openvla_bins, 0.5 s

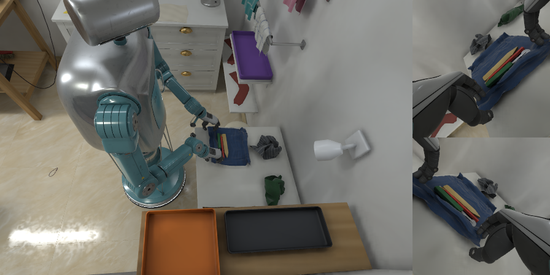R 34 120 1154, -7 50 86, 100 -2 9, 34, tips 15 22 124, 21 71 125, 4 71 125. L 21 -51 1254, -8 50 86, -99 2 -10, 34, tips 15 -23 124, 21 -71 125, 4 -71 125. Base. Camera 1079, 8 -51 -86

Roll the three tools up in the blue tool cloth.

127 134 138 128 128 128 91 128 128 128 128 128 128 128 128 128 127 134 138 128 128 128 91 128 128 128 128 128 128 128 128 128 128 128 128
